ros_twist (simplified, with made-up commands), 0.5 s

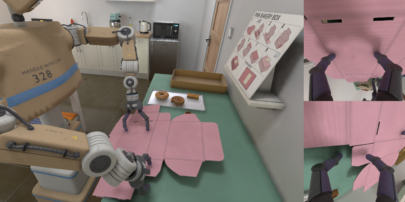R 542 -199 40, 23 53 -82, -10 85 52, 60, tips 0 -39 146, 0 38 147. L 431 50 27, 20 -38 -90, 97 -4 23, 100, tips 0 59 146, 0 -58 146. Base. Camera 605 -557 573, -14 84 -52, 98 18 2

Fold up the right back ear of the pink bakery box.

right_twist: {linear: {x: 0.002, y: 0.076, z: -0.002}, angular: {x: 0.02, y: -0.01, z: 0.01}}
right_gripper: {position: 0.061}
right_thumb: {thumb_x: 0.000, thumb_y: 0.000, thumb_z: 0.000}
right_index: {index_x: 0.000, index_y: 0.000, index_z: 0.000}
left_twist: {linear: {x: 0.003, y: 0.000, z: -0.002}, angular: {x: 0.00, y: 0.05, z: 0.00}}
left_gripper: {position: 0.100}
left_thumb: {thumb_x: 0.000, thumb_y: 0.000, thumb_z: 0.000}
left_index: {index_x: 0.000, index_y: 0.000, index_z: 0.000}
cmd_vel: {linear: {x: 0.000, y: 0.000}, angular: {z: 0.000}}
